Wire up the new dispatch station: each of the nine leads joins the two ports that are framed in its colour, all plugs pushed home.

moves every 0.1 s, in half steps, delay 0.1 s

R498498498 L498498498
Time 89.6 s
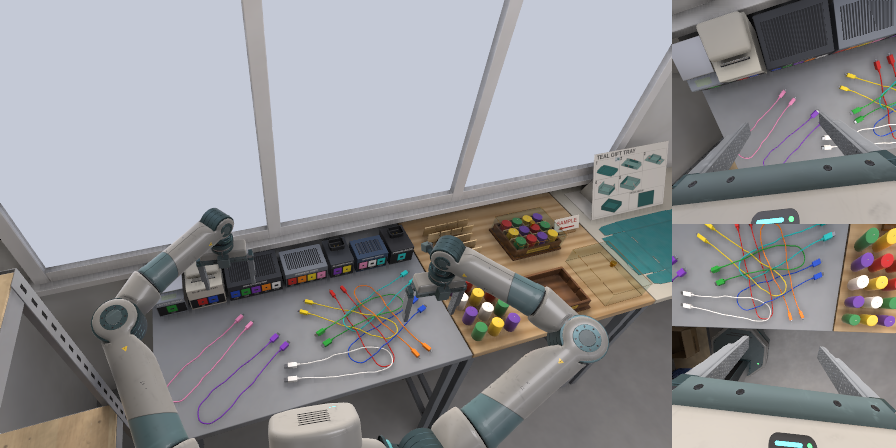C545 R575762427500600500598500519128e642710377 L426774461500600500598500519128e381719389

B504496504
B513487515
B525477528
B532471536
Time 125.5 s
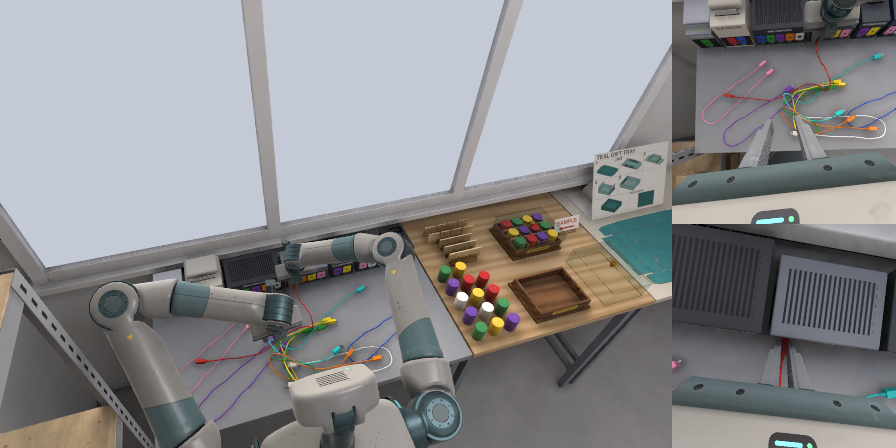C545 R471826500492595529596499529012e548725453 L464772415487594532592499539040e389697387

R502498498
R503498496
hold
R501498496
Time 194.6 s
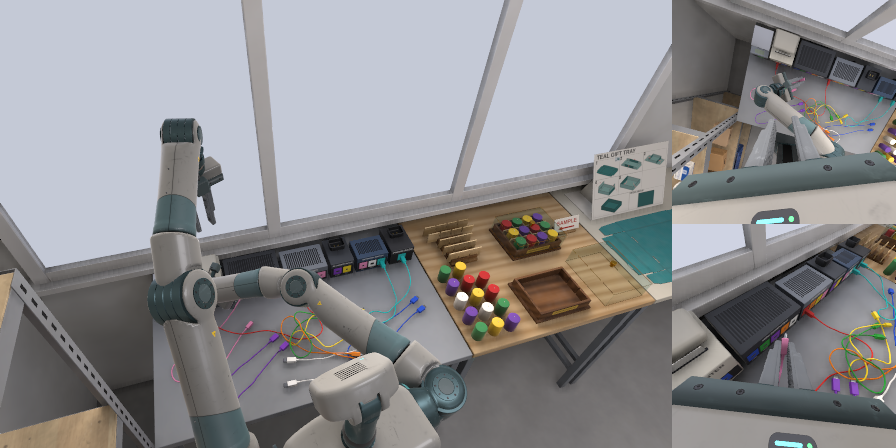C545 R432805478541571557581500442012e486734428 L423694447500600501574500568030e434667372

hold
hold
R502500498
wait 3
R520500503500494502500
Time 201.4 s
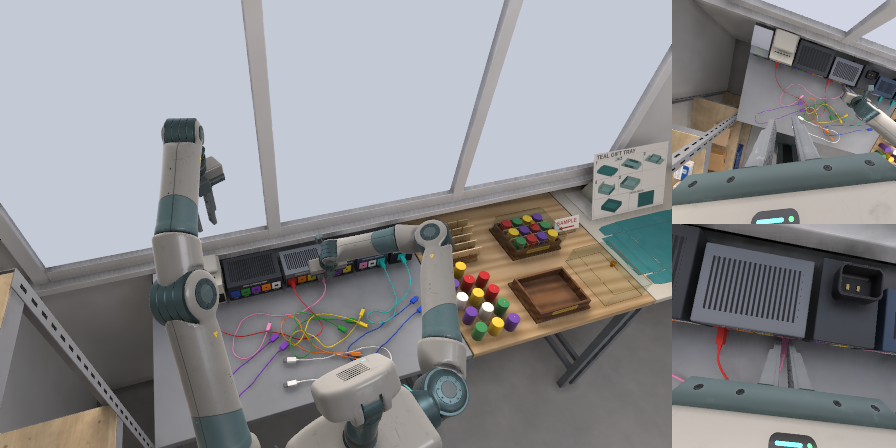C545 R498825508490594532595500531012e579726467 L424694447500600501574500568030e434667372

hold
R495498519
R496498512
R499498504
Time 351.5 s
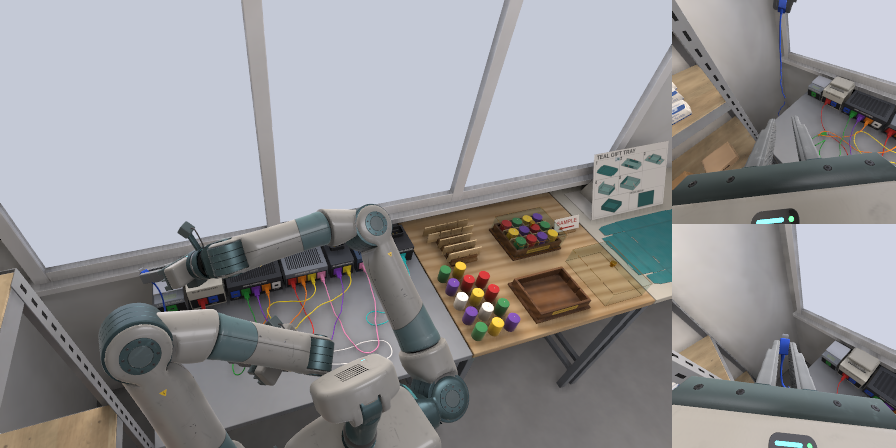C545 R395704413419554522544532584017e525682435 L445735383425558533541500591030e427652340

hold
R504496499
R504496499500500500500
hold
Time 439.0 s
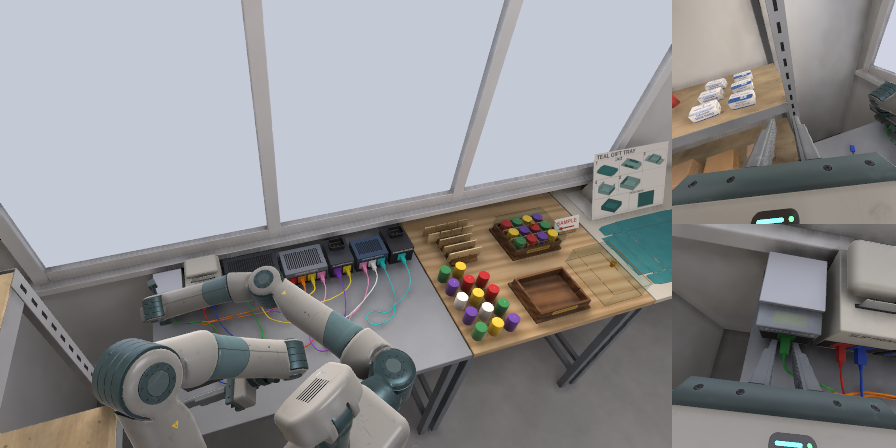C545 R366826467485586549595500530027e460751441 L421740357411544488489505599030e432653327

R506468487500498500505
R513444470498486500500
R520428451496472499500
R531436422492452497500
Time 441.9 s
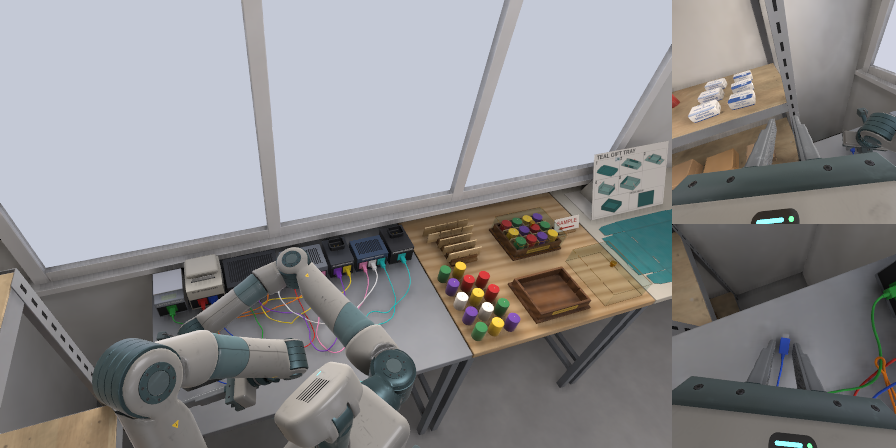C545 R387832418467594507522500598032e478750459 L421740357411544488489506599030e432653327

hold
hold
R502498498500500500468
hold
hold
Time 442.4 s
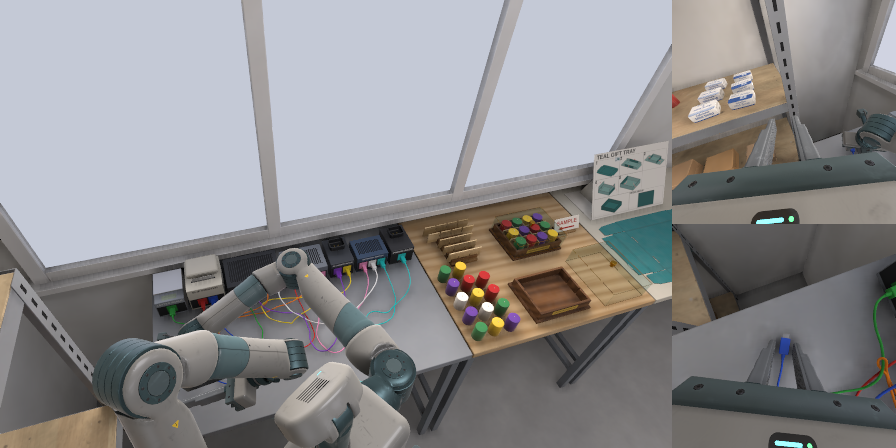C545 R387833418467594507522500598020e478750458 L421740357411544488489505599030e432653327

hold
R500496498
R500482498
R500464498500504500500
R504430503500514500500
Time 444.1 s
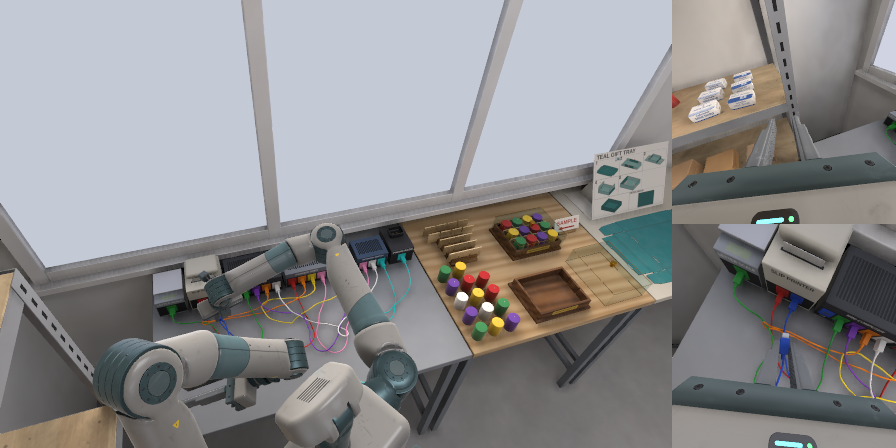C545 R416812461483594530587500549017e506737473 L422740357411544488489506599030e432654327

R537550595502538500500
R516556574502524500500
R502550547
R496534526
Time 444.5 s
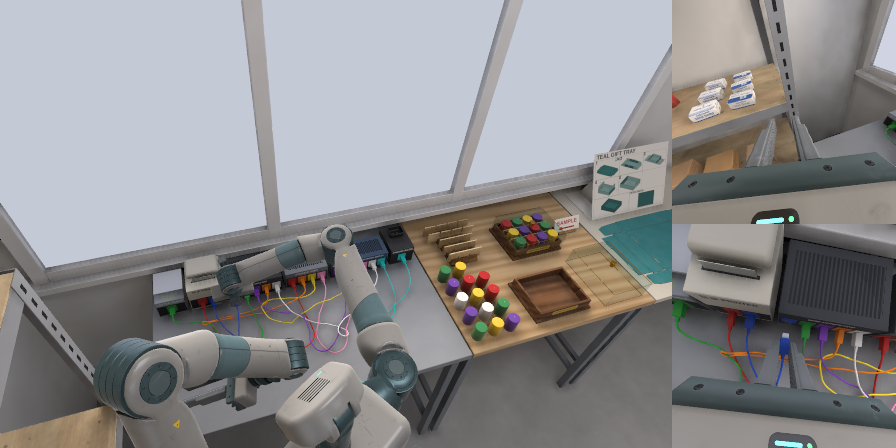C545 R422820476490594533595500530017e510741475 L422740357411544488490506599030e432654327

R496520512
R497508504500500500500
hold
hold
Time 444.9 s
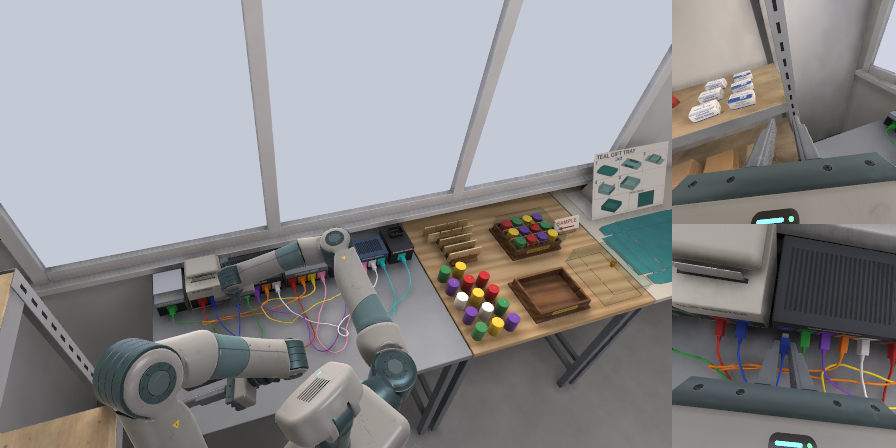C545 R421825480490594534596500529017e509744475 L422740357411544488489506599030e432653327

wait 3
R499496496
hold
hold
R500496498
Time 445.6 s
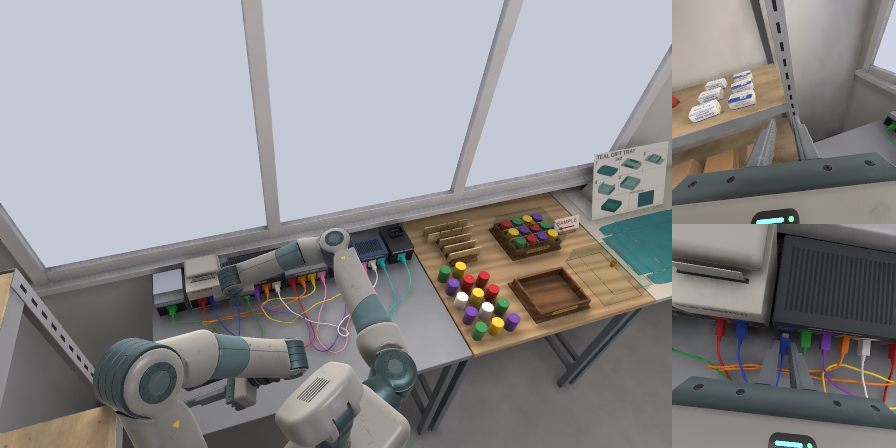C545 R421825480490594534596500529017e509744474 L422740357411544488489506599030e432654327

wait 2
R500498502502500500500
R497498508
R496498512
R496498513
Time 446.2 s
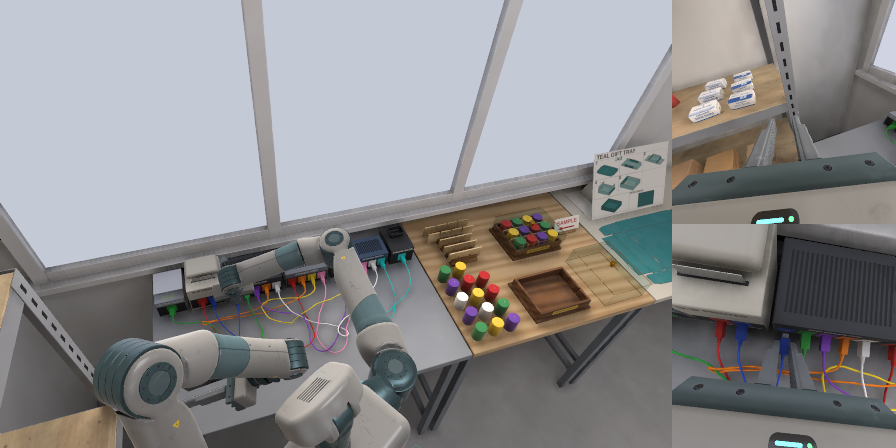C545 R421825481490593534596500529017e509744474 L422740357411544488489506599030e432654327

R495498517
R493496519
R492498521502500502500
R492498523
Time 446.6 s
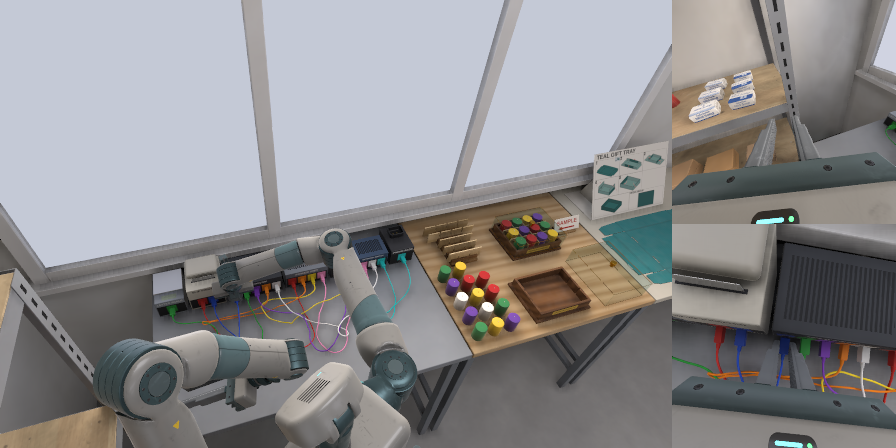C545 R420825483490594533596500529017e509745474 L422740357411544488489505599030e432654327

R494498523
R494498523
hold
R494498521
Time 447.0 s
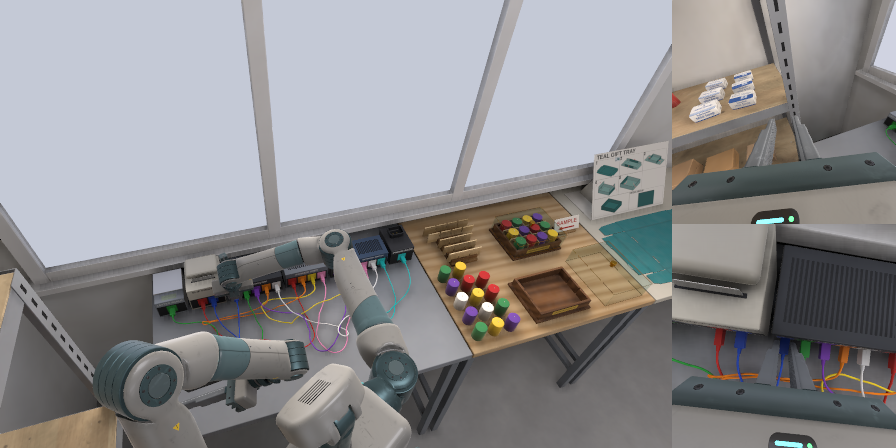C545 R420825484490594532596500529017e509745474 L422739356411544488489505599030e431654327

R496498513
R499498506
R500498500
R500498498
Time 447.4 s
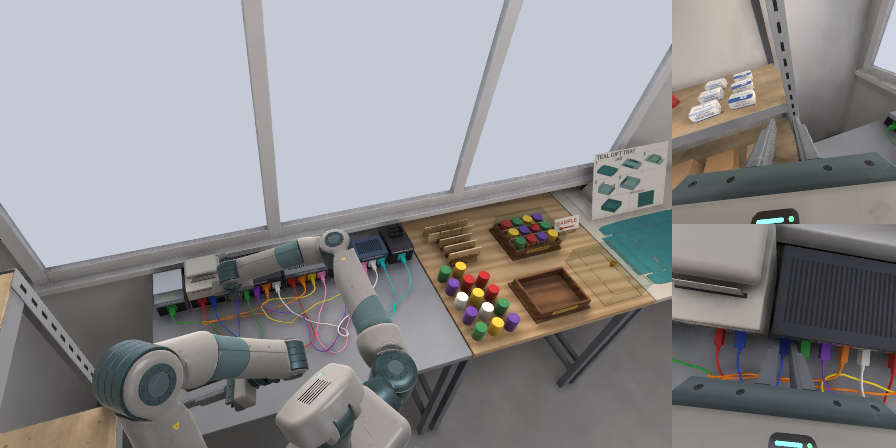C545 R420825484490594533596500529017e509745474 L421740357411544488489506599030e431654327

R500498498504500501500
hold
hold
hold
hold
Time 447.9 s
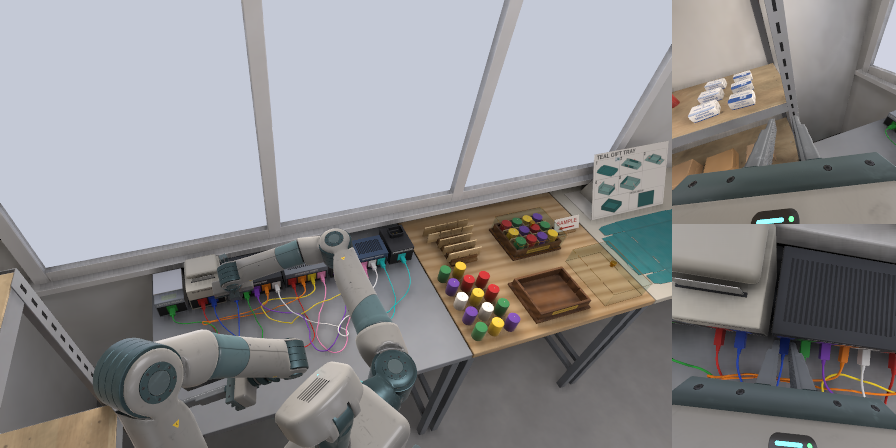C545 R420825484489593534596500529017e509745474 L422740357411544488489506599030e431654327

R500498498502500500510
hold
hold
hold
R501490494
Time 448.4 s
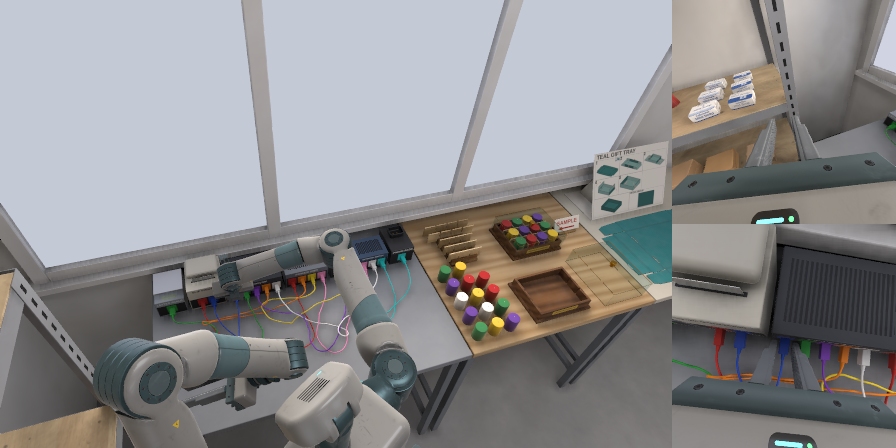C545 R420826484489593535596500529027e509745474 L422740357411544488489506599030e432654327

R503478492e502486500
R505452483500500500513e502470500 Le495504503
R509426471498500500500
R512410449496500499500
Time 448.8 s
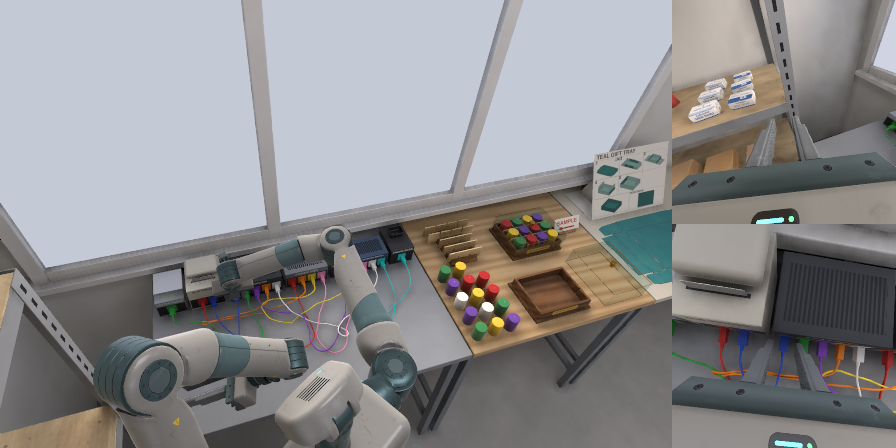C545 R420820482489593535596500529040e509742474 L422740357411544488489506599030e432653327

R518408426494500499500
R524420405494500497500
R528436391492498497500
R530446383492498497500
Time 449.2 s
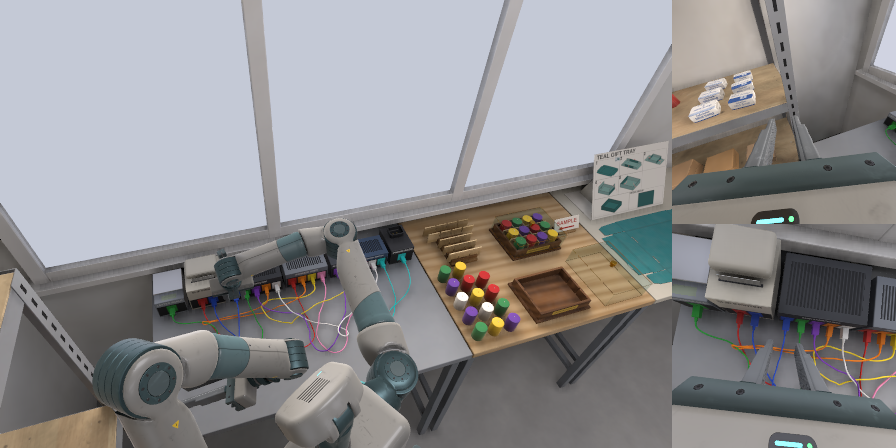C545 R424805469489594532595501530040e511734474 L422740357411544488489506599030e431654327

R530450379492500497500
R530452381492500497500e478462486
R527454387492500497500
R522462404
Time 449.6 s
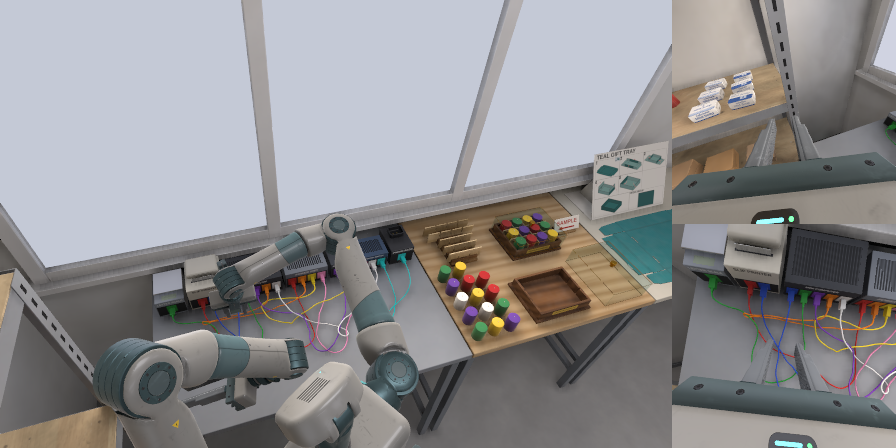C545 R430795446490596527595501530040e508725472 L422740357411544488489506599030e431654327

R518472430494500497500
R511484457
R504492478
hold
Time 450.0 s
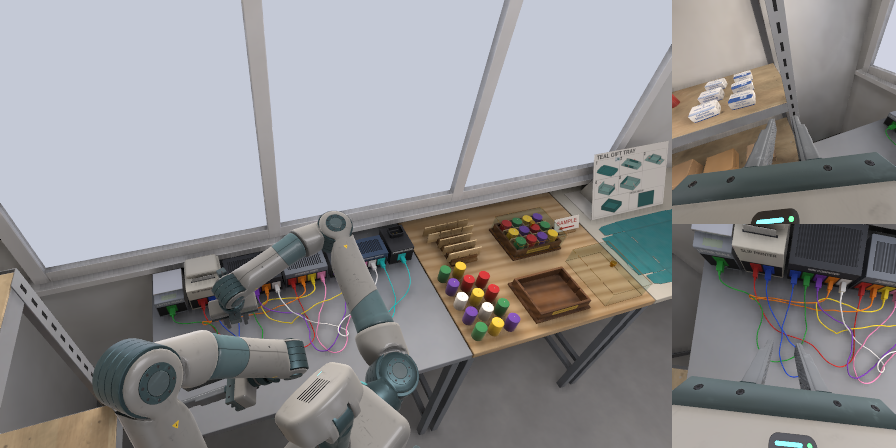C545 R433792437492596525595500530040e506722470 L422740357411544488489506599030e431654327

R501498496
hold
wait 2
R504504513500500500490
R511512532502500500500
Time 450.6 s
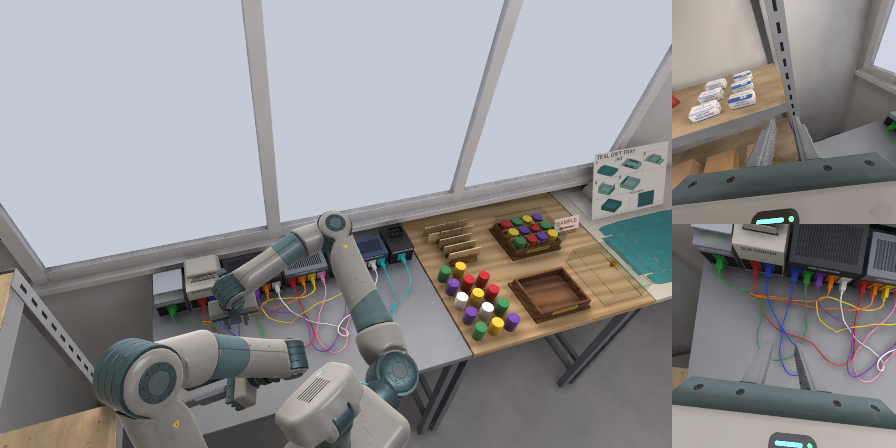C545 R433792437492597525595500530035e506723471 L422740357411544488489506599030e431654327

R523524567504500501500
R533534593504500501500
R539542616506500501500
R542544625506500501500e587536525
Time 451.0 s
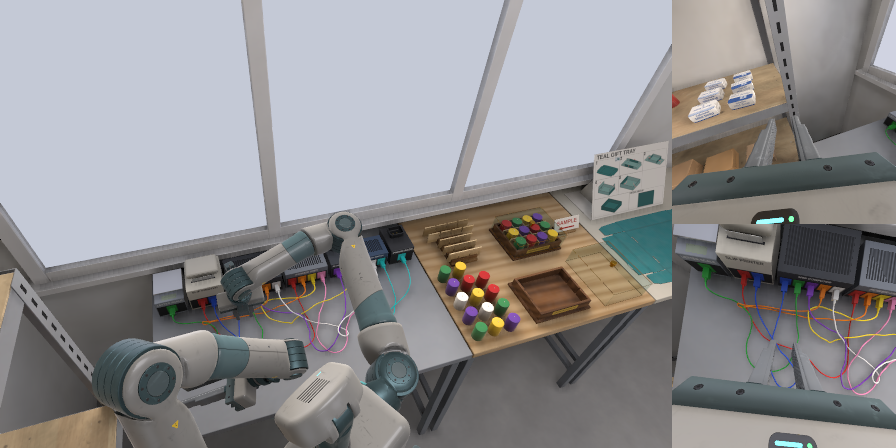C545 R437797450491596526595500530030e514726474 L422740357411544488490505599030e431654327

R542548627508500501500e582536520
R540552624508502501500e575532514
R539560618508502501500
R535564605
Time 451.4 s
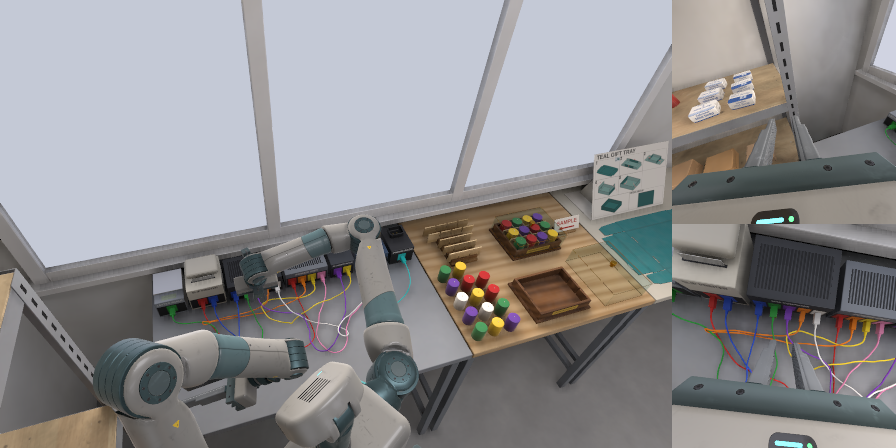C545 R445808476491595530595500530030e532734478 L422740357411544488490506599030e431654326

R528556578506500501500
R516542549
R509522522
hold
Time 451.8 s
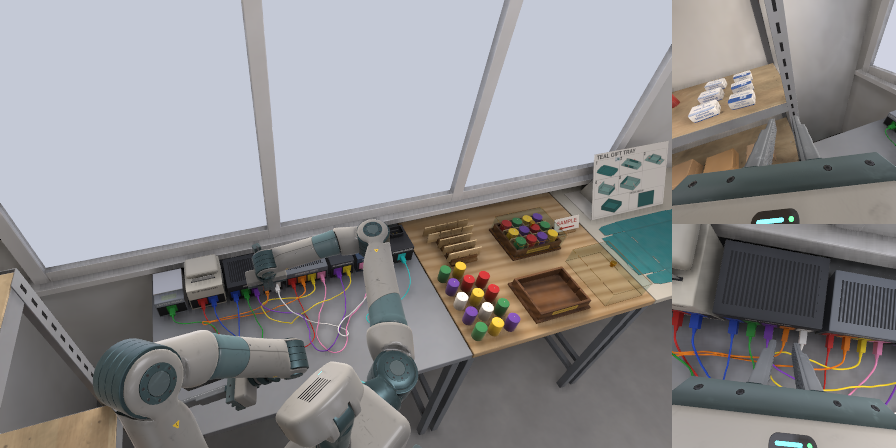C545 R448816487491594532595499530030e537739479 L422740357411544488489506599030e431654326

hold
hold
hold
R497500508500500502491
R493506515
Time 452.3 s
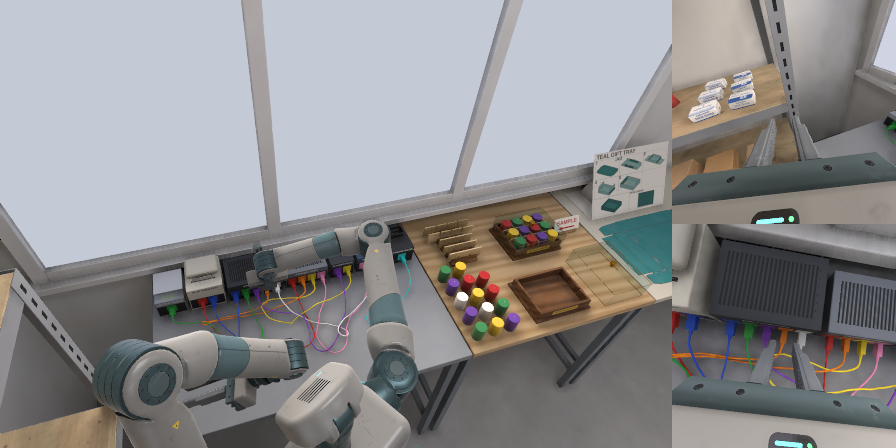C545 R449817488491594533595499530030e538740479 L422740357411544488489506599030e431654326

R492522521
R492534521
R494538513502502500500
R497532506
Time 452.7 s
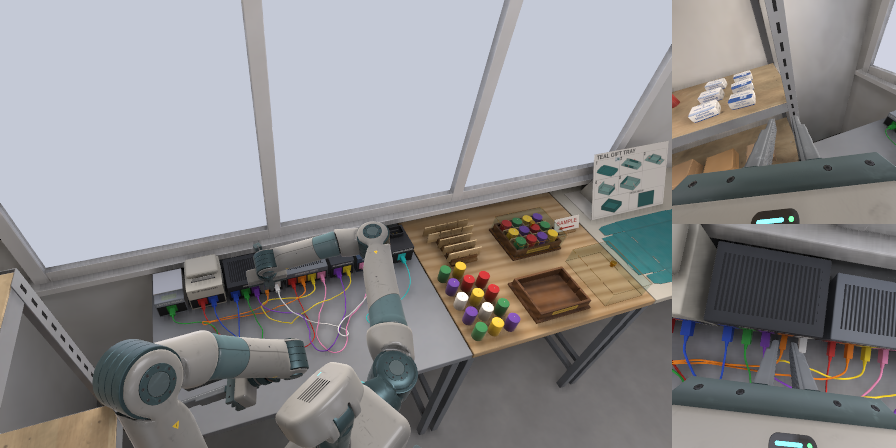C545 R447821492490594532595500530021e537743479 L422740357411544488489506599030e431654326

R500522500
R500512498
hold
hold
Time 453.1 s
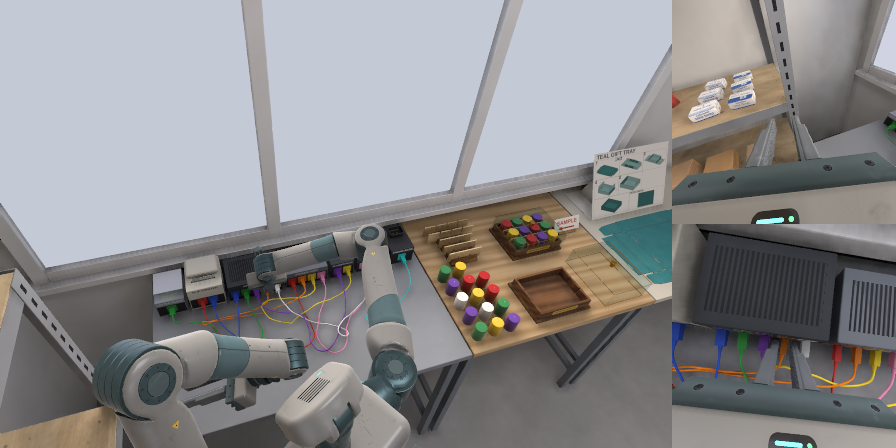C545 R447826492490594533596500529021e536745479 L422740357411544488489506599030e431654326

hold
R500496498500500500479
hold
hold
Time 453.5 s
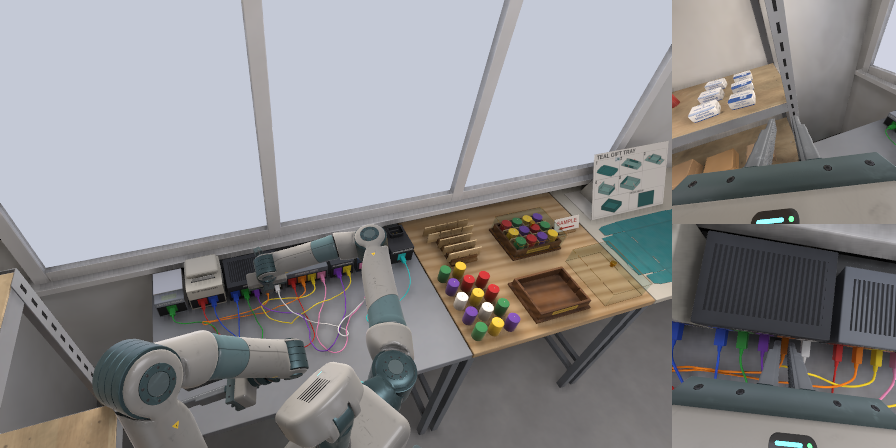C545 R447826492490594533596500529012e536745479 L422740357411544488489506599030e431654326

hold
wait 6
R500496502500498500500
R499496504
R498496510
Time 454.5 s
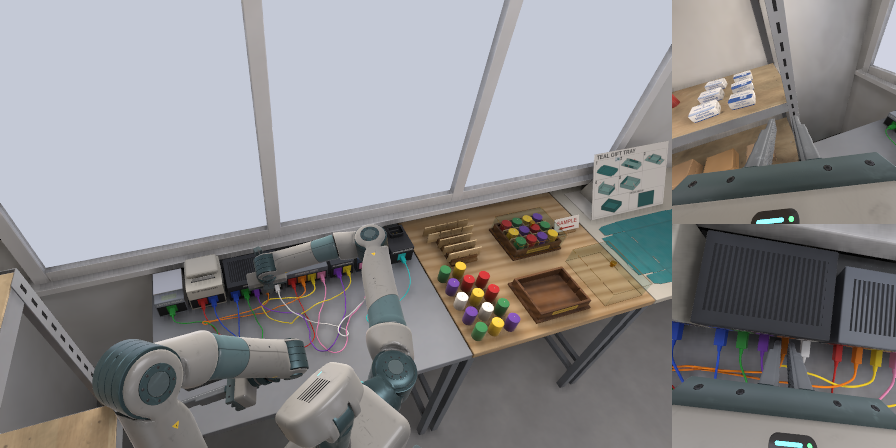C545 R447826492490594532596500529012e536745479 L422740357411544488489505599030e431654326

R495496515
R495496519
R494496521
R494496521
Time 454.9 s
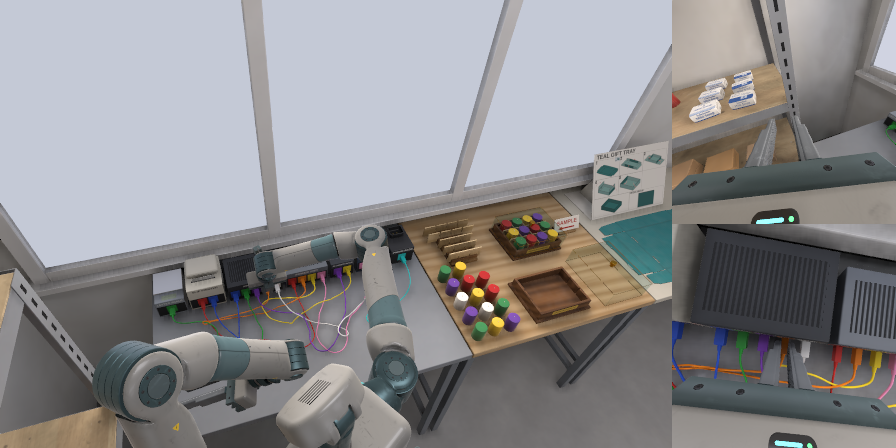C545 R447826492491595530595500530012e536745479 L422739356411544488489505599030e431654326

hold
R496498512
R499498504
R500498500
R501496496
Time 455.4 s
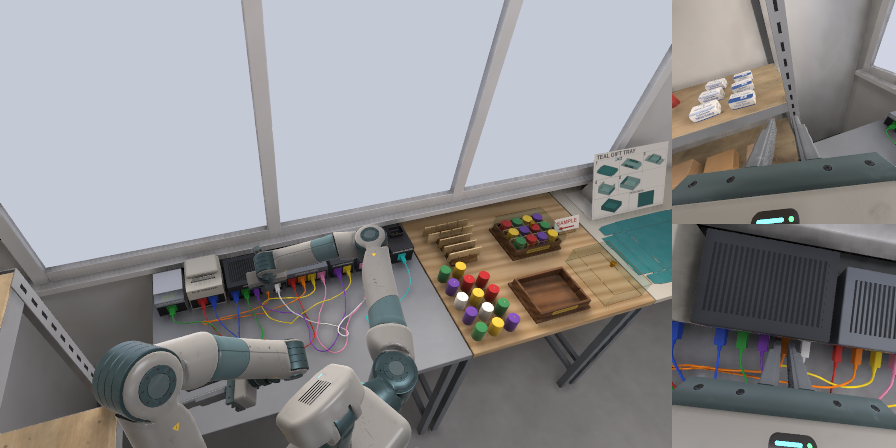C545 R447826492491595531595500530012e536745479 L422740357411544488489505599030e431654327

hold
hold
hold
R500496498502500500510
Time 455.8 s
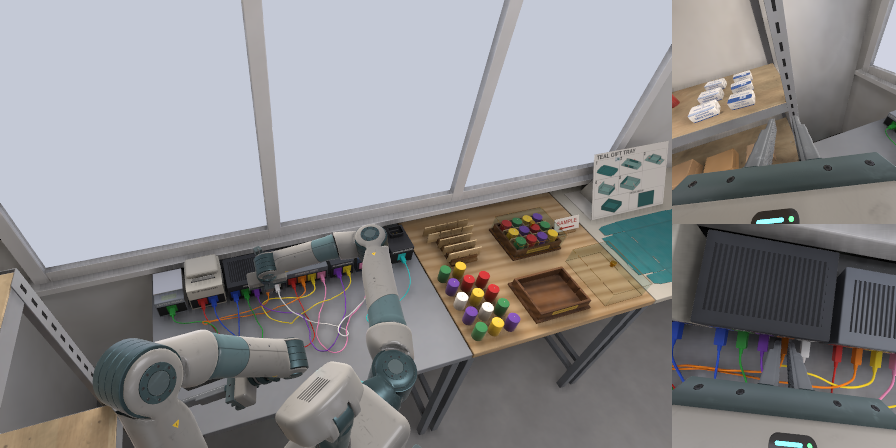C545 R447826492490594532595500530012e536745480 L422740357411544488489506599030e431654326

hold
hold
R501498496
R501490494
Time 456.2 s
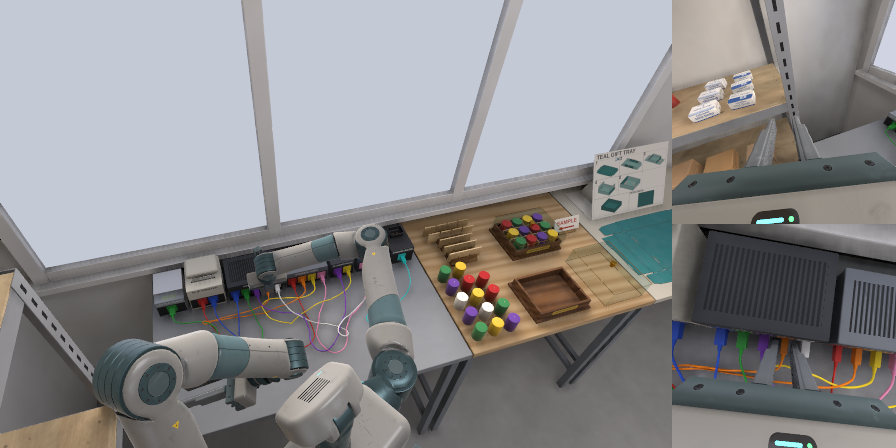C545 R447826492490594532595500530022e536745479 L422740357411544488489505599030e431654326

R504476490
R505450481500500500518
R510422467498500500500e512458498
R521408445494500499500
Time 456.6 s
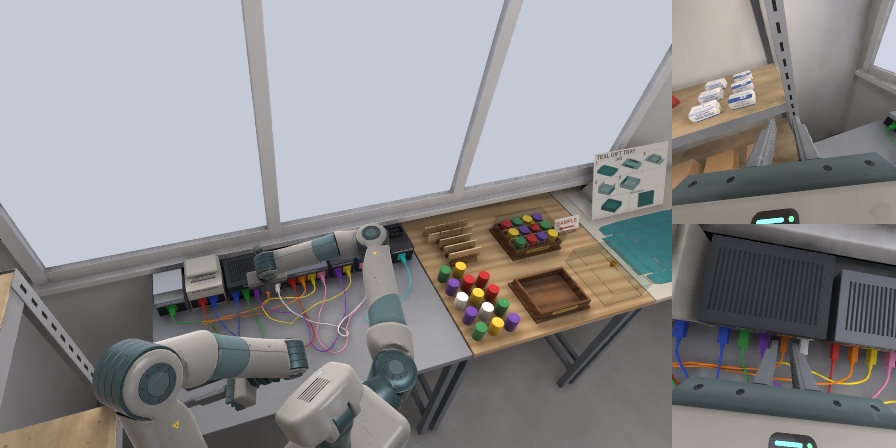C545 R448820490490594532595500530040e538741479 L422740357411544488489506599030e431654326

R536414419490500496500
R547432398488500496500
R556450386488500496500
R559462380488498496500
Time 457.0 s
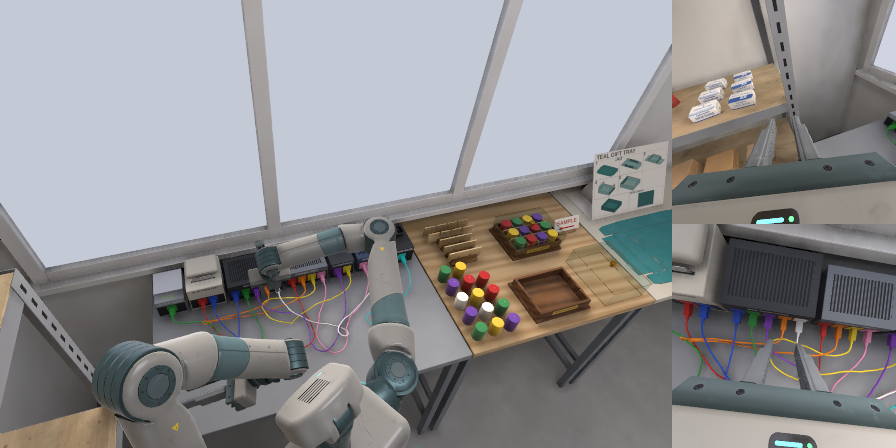C545 R453807479490595528595501530040e542735479 L422740357411544488489505599030e431654326

R559466376488498496500e517476497
R559466378489500494500
R556468384489500494500
R547474400488500496500
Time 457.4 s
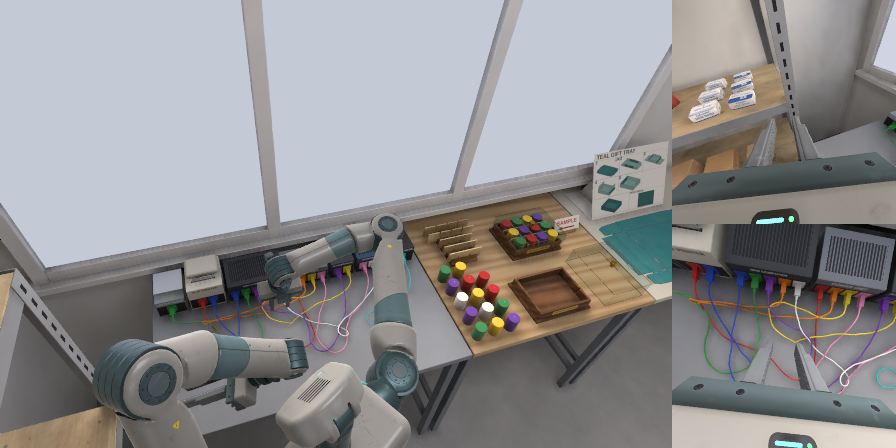C545 R464800457492597522595501531040e546731478 L422739357411544488489506599030e431654326

R535480425490500496500
R522488453
hold
hold
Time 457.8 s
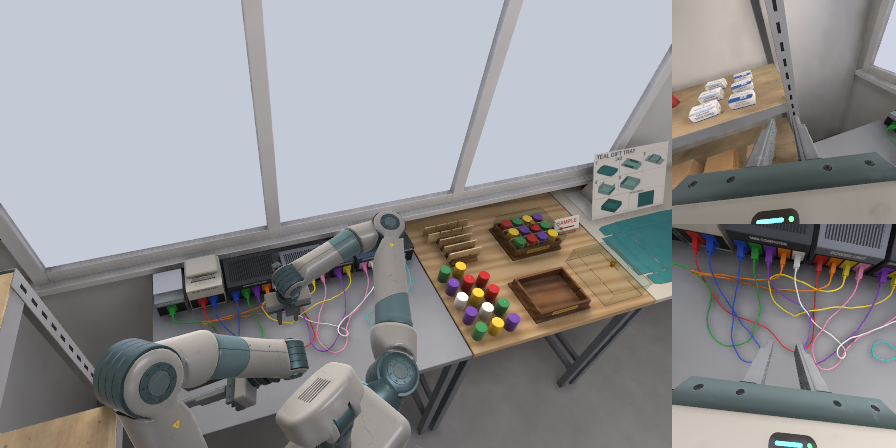C545 R471796443494598518595501531040e546728478 L422740357411544488489506599030e431654327

R501498496
hold
hold
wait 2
R501500496
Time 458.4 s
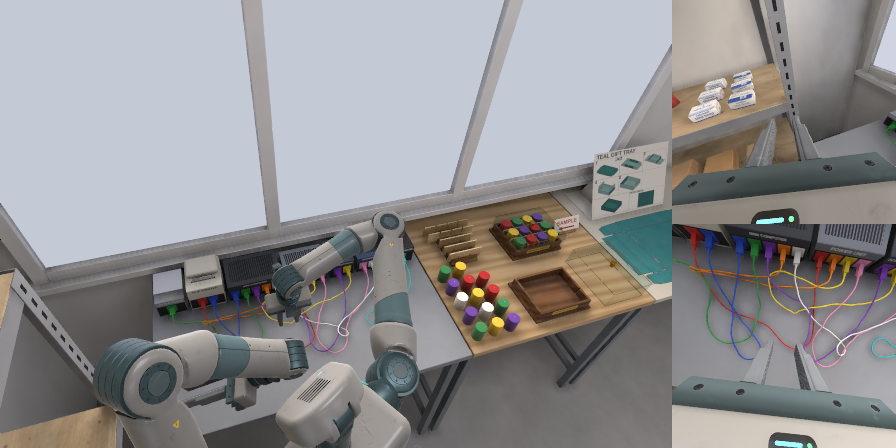C545 R471796443494598517595500531040e545728478 L422740357411544488489506599030e431654327

hold
hold
hold
R509500508500500500490
R520502524502500500500
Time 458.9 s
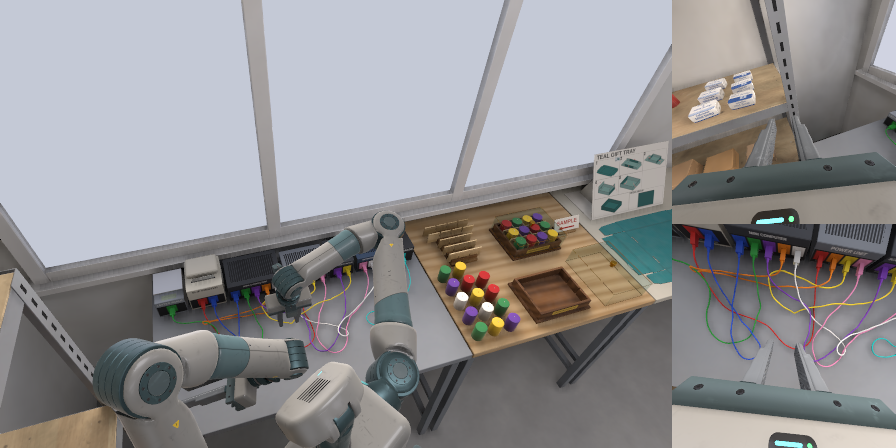C545 R472797442494598517595500531040e545728478 L422740357411544488489506599030e431654327

R540506549504500501500e570514495
R559510571506500503500e601520488
R572514589506500503500
R581516597508500501500
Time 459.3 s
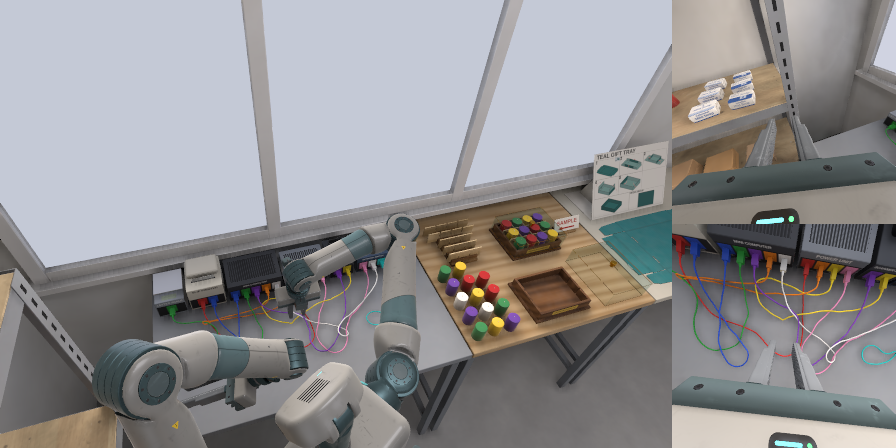C545 R481799455493598519595501531030e563732476 L422740357411544488489506599030e431654326

R583516601508500501500
R583516601508500501500
R582516603508502501500
R582516603510502502500
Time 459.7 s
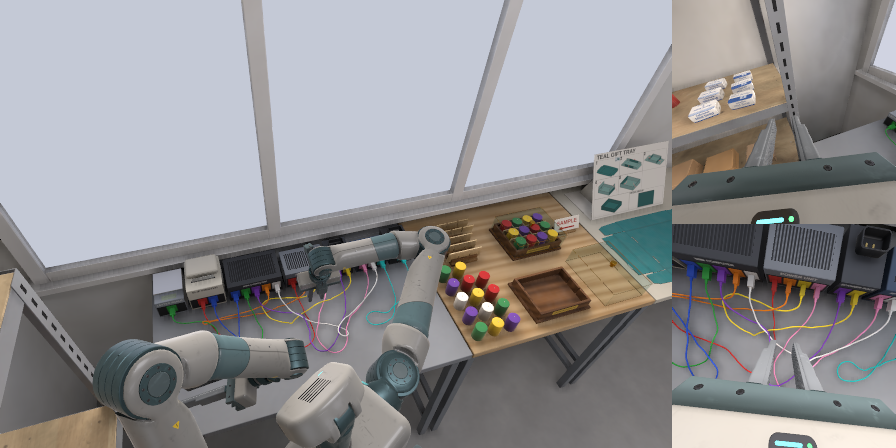C545 R494802472492597522595501531030e580738472 L422740357411544488489505599030e431654326

R583516601510500502500
R583516601510500502500
R581518601508500501500
R581526599508502501500
